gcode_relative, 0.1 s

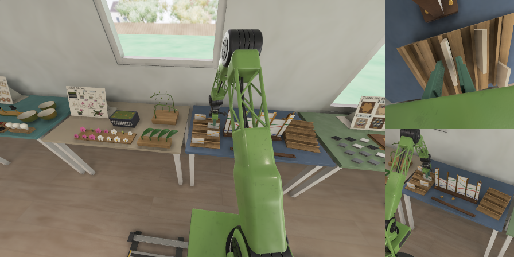R 861 112 838, 0 -7 -100, -100 0 0, 28. Base. Camera 21 204 1588, 71 8 -70, 11 -99 0

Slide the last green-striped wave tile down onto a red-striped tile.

G91 G1 X-0.1 Y0.0 Z-0.7 A0.0 B0.0 C0.0 S6.7
